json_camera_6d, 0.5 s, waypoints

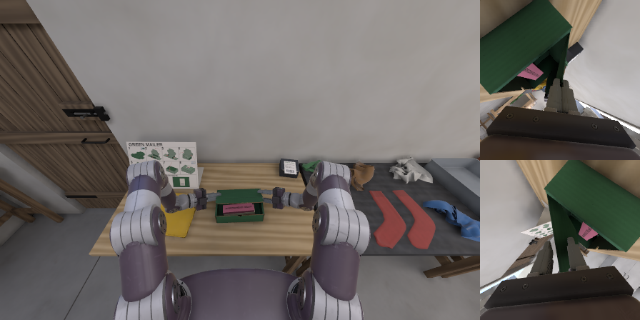R 107 184 835, -86 -2 52, 1 100 7, 31. L -113 185 832, 84 -5 54, 0 -100 -8, 4. Base. Camera 848, 0 -73 -69
{"right": {"position": [0.107, 0.184, 0.835], "rotation": [0.517, -0.063, 0.854, 0.013, 0.998, 0.065], "gripper": 0.031}, "left": {"position": [-0.113, 0.185, 0.832], "rotation": [-0.540, -0.067, 0.839, -0.004, -0.997, -0.082], "gripper": 0.004}, "base": [0.000, 0.000, 0.000]}

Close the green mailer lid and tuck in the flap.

{"right": {"position": [0.158, 0.175, 0.811], "rotation": [0.581, 0.018, 0.814, 0.032, 0.998, -0.045], "gripper": 0.030}, "left": {"position": [-0.112, 0.186, 0.833], "rotation": [-0.538, -0.061, 0.841, -0.007, -0.997, -0.077], "gripper": 0.000}, "base": [0.000, 0.000, 0.000]}
